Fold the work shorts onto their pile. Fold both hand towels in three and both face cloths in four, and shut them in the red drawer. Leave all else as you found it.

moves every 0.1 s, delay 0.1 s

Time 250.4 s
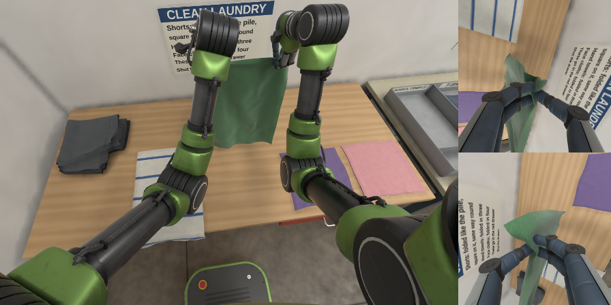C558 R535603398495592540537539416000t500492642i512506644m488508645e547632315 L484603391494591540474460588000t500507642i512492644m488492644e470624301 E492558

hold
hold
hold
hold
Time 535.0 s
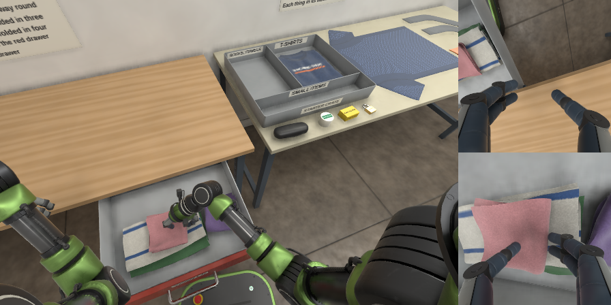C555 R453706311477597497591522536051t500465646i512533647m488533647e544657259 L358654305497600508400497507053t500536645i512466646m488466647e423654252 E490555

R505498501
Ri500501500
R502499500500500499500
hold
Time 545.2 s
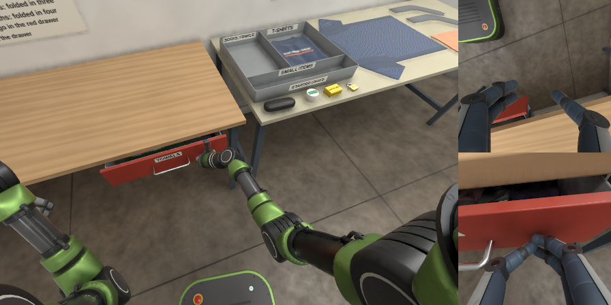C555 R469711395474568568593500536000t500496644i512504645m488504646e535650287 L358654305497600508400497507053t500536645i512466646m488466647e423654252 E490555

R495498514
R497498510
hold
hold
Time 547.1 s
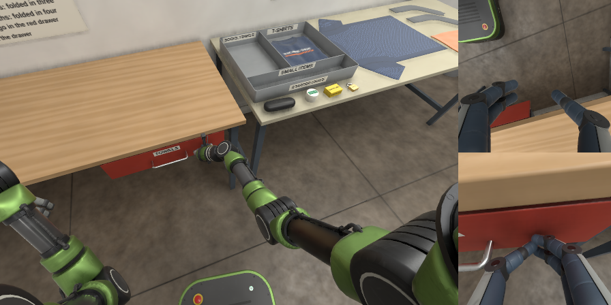C555 R466711402474568569594500535000t500496644i512504645m488504646e531645296 L358654305497600508400497507053t500536645i512466646m488466647e423654252 E490555

R498497506
R499498506
R499498506
R499498506
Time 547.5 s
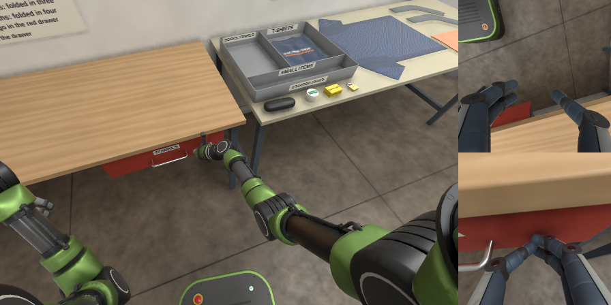C555 R466711404474568569594500535000t500496644i512504645m488504646e530643298 L358654305497600508400497507053t500536645i512466646m488466647e423654252 E490555

R498497506
R498497506
R501499500500500500500
R501498499
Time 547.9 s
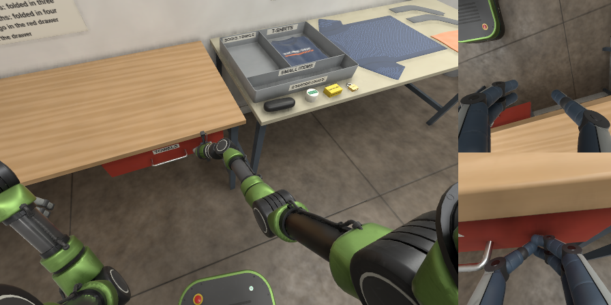C555 R465711405475568568594500535000t500496644i512503644m488504646e529642300 L358653305497600508400496507053t500536645i512466646m488466647e423654252 E490555

hold
hold
hold
hold
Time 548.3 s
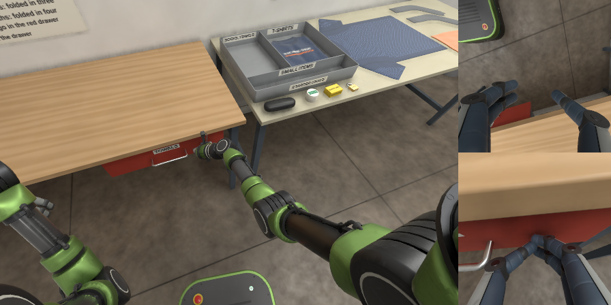C555 R466711404475568568594500535000t500496644i512504645m488504646e530643298 L358654305497600508400497507053t500536645i512466646m488466647e423654252 E490555

R501498498
R503497490
R507497481
R511497473
R513496470t500499500i500501500
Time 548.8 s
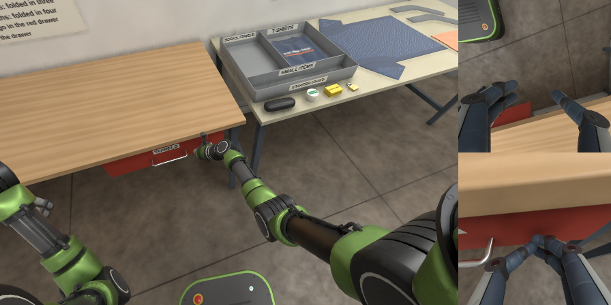C555 R467711401475568568594500535000t500496644i512505646m488504646e533647292 L358654305497600508400497507053t500536645i512466646m488466647e423654252 E490555

R513495470t500487503i500513503m500512502
R513495470t500466505i500535504m500529504
R513493471498500500500t500455502i500548501m500544502
R513492470496500499500t500459498i500537499m500542498
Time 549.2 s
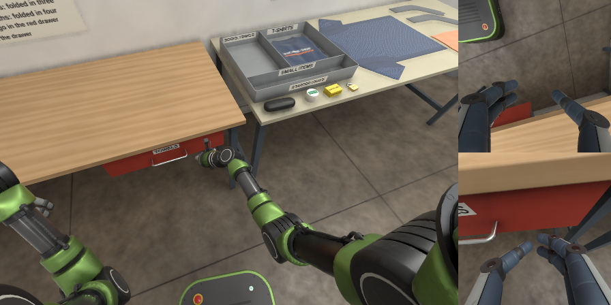C555 R471709391475568568594500535033t500474649i512526650m488522649e537652281 L358654305497600508400497507053t500536645i512466646m488466647e423654252 E490555

R514489471495500498500i500524497
R515487471495500498500m500514497
R515485471495500498500
R516484471495500498500i500502499
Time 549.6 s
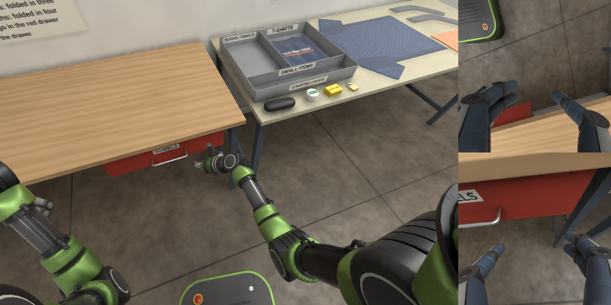C555 R475706381476572564594500535098t500442646i512557647m488556647e542655272 L358654305497600508400497507053t500536645i512466646m488466647e423654252 E490555

R516483472495500498500
R516483473494500498500
R515484473494500498500
R515484474494500498500
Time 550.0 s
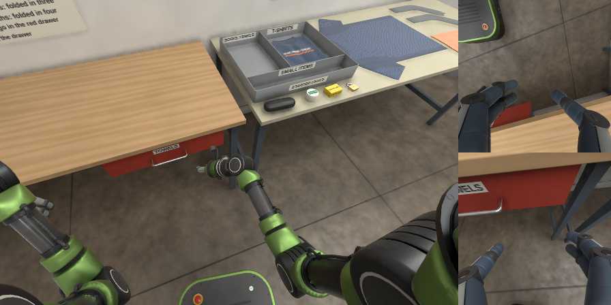C555 R480700372477577560594500535100t500441646i512558647m488558646e545657265 L358654305497600508400497507053t500536645i512466646m488466647e423654252 E490555

R515485474494500498500
R515484475494500498500
R515484476493500497500
R515484476493500497500
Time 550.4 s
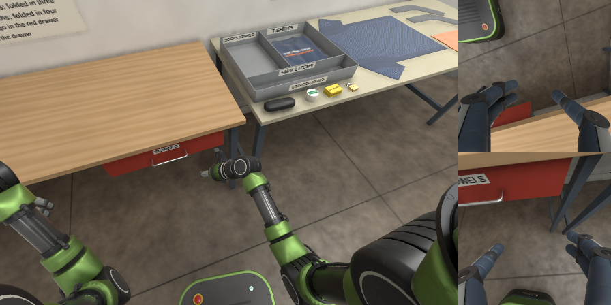C555 R485695363479581554594500535100t500441646i512558647m488558646e548657260 L358654305497600508400497507053t500536645i512466646m488466647e423654252 E490555

R514483477493500497500
R514483477493500498500
R515483477494500498500
R515483478494500498500
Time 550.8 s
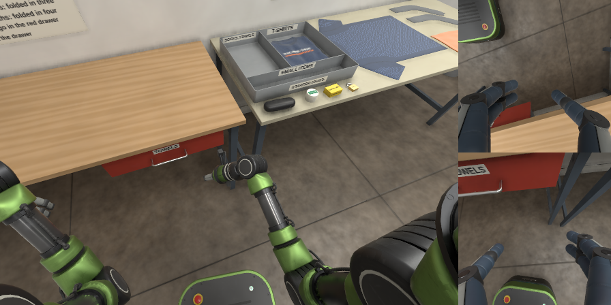C555 R490690356482586548594500535100t500441646i512558647m488558646e549658256 L358654305497600508400497507053t500536645i512466646m488466647e423654252 E490555

R515483478493500497500
R514484480493500497500
R510488486
hold
